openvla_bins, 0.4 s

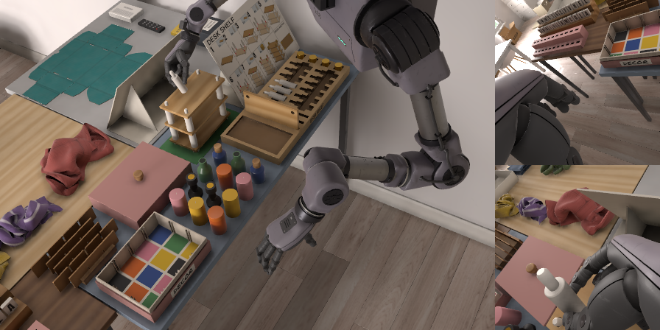R -221 -272 1757, 20 97 -11, -86 22 47, 7, tips 14 32 124, 22 63 125, 5 45 63, -12 42 56, -28 40 51. L 93 194 1232, 18 69 71, 96 -28 3, 96, tips 15 12 123, 26 -105 124, 5 -106 125, -16 -106 122, -40 -102 103. Base. Camera 1377, -9 -66 -75

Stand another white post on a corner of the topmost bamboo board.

89 138 128 110 79 155 0 128 128 128 128 128 128 128 128 128 128 128 128 128 128 128 128 128 128 128 128 128 255 128 128 128 128 128 128 128 128 128 128 128 128 128 128 128 128 128 128
